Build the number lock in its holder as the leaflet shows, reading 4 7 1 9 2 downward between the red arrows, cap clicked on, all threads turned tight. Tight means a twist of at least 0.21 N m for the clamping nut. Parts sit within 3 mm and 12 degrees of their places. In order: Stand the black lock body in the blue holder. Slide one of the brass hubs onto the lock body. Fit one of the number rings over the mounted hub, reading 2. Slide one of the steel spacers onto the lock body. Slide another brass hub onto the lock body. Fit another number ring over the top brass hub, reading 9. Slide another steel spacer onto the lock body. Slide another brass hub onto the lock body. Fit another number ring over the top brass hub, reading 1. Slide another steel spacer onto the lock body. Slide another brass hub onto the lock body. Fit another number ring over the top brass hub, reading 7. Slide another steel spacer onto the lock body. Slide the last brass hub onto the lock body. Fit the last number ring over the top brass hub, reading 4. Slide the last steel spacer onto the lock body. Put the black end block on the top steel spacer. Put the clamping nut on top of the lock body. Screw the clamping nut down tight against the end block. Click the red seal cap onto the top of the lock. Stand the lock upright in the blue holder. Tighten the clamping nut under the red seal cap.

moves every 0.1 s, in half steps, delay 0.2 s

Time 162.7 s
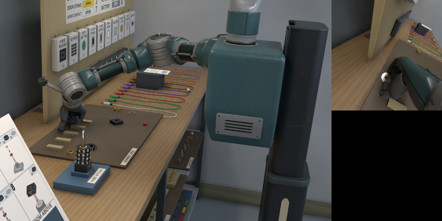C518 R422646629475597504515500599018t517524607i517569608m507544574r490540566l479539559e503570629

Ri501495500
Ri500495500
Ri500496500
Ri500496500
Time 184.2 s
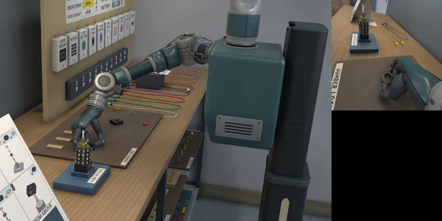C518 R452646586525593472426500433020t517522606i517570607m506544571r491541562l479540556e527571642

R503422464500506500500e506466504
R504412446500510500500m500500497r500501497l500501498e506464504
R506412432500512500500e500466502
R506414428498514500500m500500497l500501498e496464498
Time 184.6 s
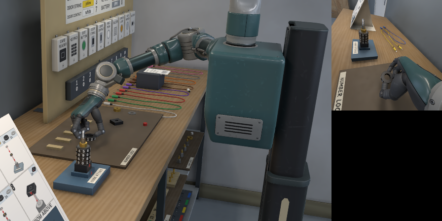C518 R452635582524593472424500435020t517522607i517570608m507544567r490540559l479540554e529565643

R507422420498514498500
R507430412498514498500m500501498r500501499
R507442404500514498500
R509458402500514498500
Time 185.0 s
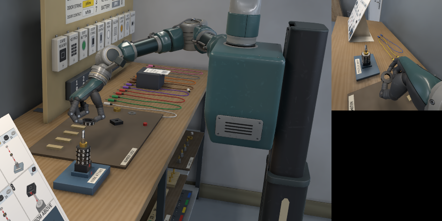C518 R453618568521593469418500443020t517522607i517570608m507544564r490541557l478541551e528558643

R507474404498512500500
R507490408498512500500
R506500422498510498500e447478468
R506506442500508498500
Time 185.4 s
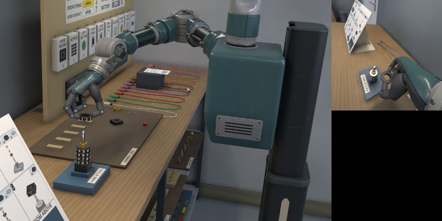C518 R453608547518593467412500453020t517522607i517570608m507545562r490542556l478542551e516550637

R505506464
R505504482
hold
hold
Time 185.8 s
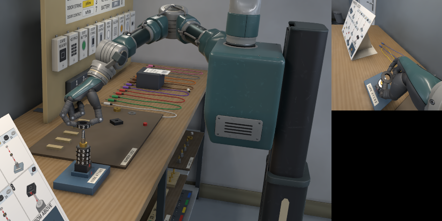C518 R453609536517593467410501457020t517522607i517570608m507545562r490542556l478542551e509547633

R502512498
R502524498
R502538498
R502542498
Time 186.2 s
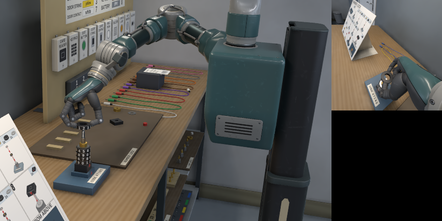C518 R454610536516593466410500457020t517522607i517570608m507545562r490542556l478542551e509548633

R502538498
R502526498
R502518498500502502500
R502514498
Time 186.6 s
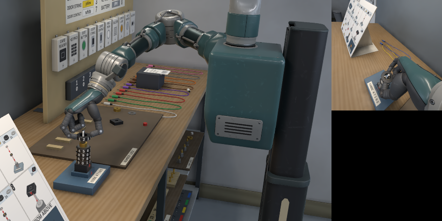C518 R454619536517593466410501457020t517522607i517570608m507545562r490542556l478542551e508553633

R502508498
hold
hold
hold
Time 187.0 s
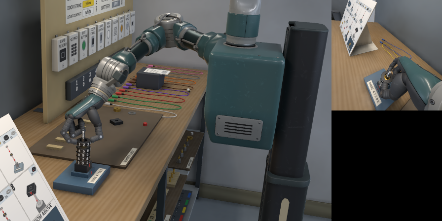C518 R454621536516593466409500458020t517522607i517570608m507545562r490542556l478542551e508555633

R502502496500492500500
R500504496500486500500e496488498
R500506498500486500500
R502506498
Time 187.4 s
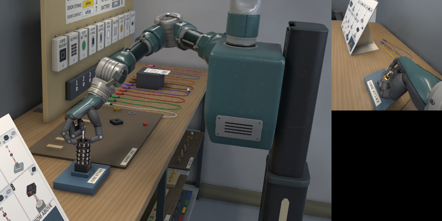C518 R454621536517593466411500454020t517522607i517570608m507545562r490542556l478542551e508554633

R502506498502496500500
hold
R500500498500500500500
hold
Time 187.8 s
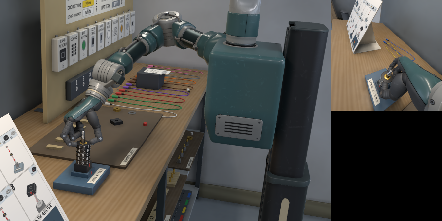C518 R454623536519593468414500449020t517522607i517570608m507545562r490542556l478542551e507553632

hold
hold
R502500496t501505498i501494498r500501499
Rt500502499i500497499
R502498496t499500500i500500501r500499500
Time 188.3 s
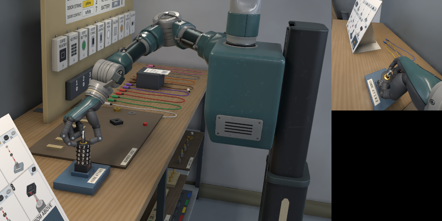C518 R454623536519593468414500450020t517522607i517570608m507545562r490542556l478542551e507553632

Rt499499500i500501500r500499501
Rt499498500i500502500
Rt500497500i500502499
R502500498t500496500i500503499
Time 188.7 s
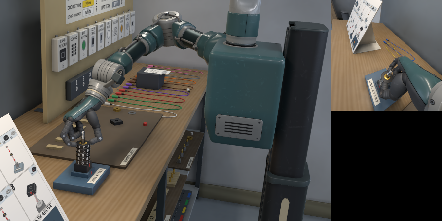C518 R454623536519593468414500450022t517521607i517572608m507545562r490542556l478542551e507553632

Ri500503500m500500501r500500501l500500501
Rt500499500m500499505r500499502l500500503
R502498498m500499506r500499506l500499503
R502494498m500500506r500499504l501498505
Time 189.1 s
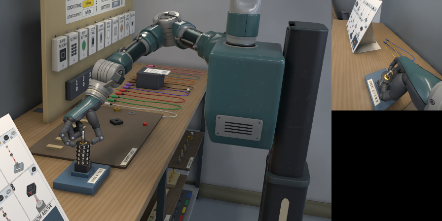C518 R454623536519593468414500450028t517517607i517575608m507545563r490542557l478542552e507553632

R502478496500502500500m499500506l500499503
R502458498500504500500i499500500m499500505r500500502l500500503
R506438512500514500500l500500502
R509426530502524500500m500500502r500500502e547466524
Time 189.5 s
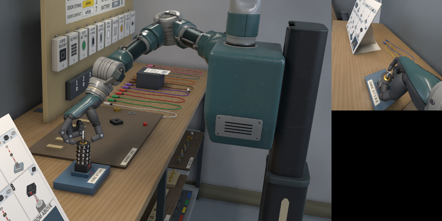C518 R454620536519593467413500450027t517517607i517575608m506544572r490540562l478540557e507553632

R516446561502528500500r500500502e571478534
R521482587502526500500r500500502l501500501e593504545
R525510605502526500500r500500502e607522545
R525516609504526500500l500499501e611528540
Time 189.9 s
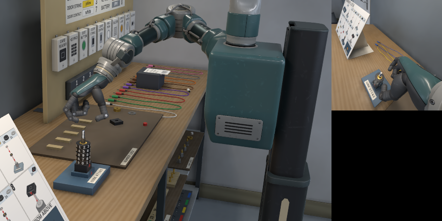C518 R455608546513593466406500466027t517517607i516575608m506544574r490540565l478540558e516547637

R523514609504526500500l500499501e613530532
R523514607504524500500e611534524
R523514607504524500500e606536513
R525514609504526500500e604534505
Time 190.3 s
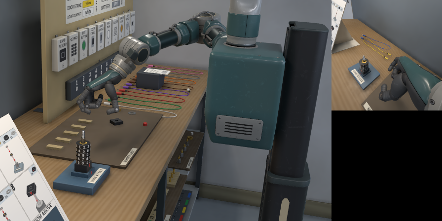C518 R460611569506594466401500484027t517517607i516575608m506544574r490540566l479539560e539552645

R525514609504526500500
R523514607504526500500
R523516607504526500500
R523518607502526500500
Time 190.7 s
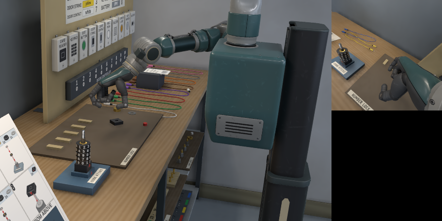C518 R465614592500594467400500502027t517517607i516575608m506544574r490540566l479539560e560559646

R523520605502526500500e565526482
R523522603504526500500
R521524601504524500500
R523528601504524500500
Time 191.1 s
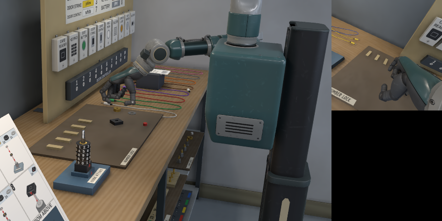C518 R470619617493595470403500523027t517517607i516575608m506544574r490540566l479539560e578566643

R521530599504526500500
R521534597504526498500e522510491
R521536595502524498500e516512493
R521536593502524500500
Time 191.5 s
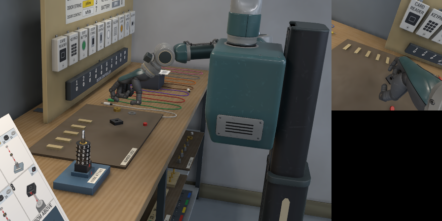C518 R474624636489596473407500538027t517517607i516575608m506544574r490540566l479539560e584567641

R521538593502524500500
R521540593504524498500
R519540591504524498500
R519538587504524498500
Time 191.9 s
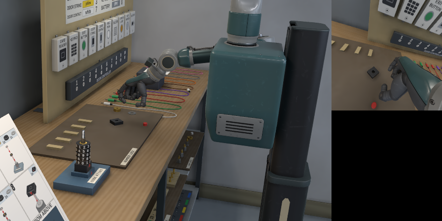C518 R479633658485596477416500554027t517517607i516575608m506544574r490540566l479539560e586568640

R516530571502520498500
R512520550502514500500e490502504
R507510526502508500500
R504502510
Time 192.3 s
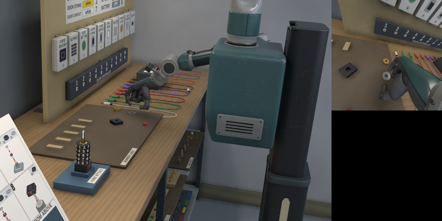C518 R482640673484597480424501565027t517517607i516575608m506544574r490540566l479539560e583567641

hold
hold
hold
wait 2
R500498494
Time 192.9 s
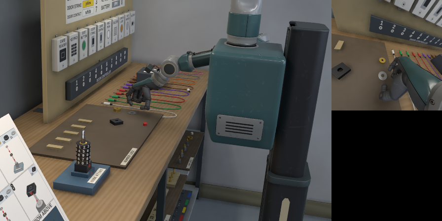C518 R482641676483597481425500567027t517517607i516575608m506544574r490540566l479539560e583567641

hold
hold
hold
R492506498
R482514499
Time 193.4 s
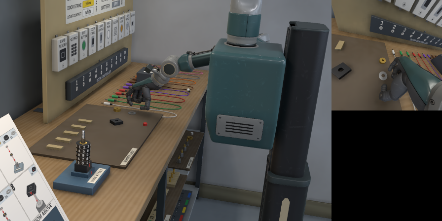C518 R482641675483597481425500567027t517517607i516575608m506544574r490540566l479539560e583567641

R478522497
R484526497e468484513
R492522498e474486509
R498516498e484492505
